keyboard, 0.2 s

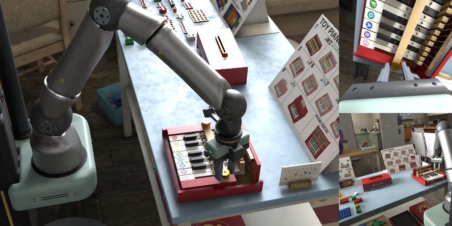R 137 988 976, 0 100 0, 82 0 58, 33. Base. Camera 1059, -1 63 78, 100 1 0

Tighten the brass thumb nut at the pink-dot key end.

> q26
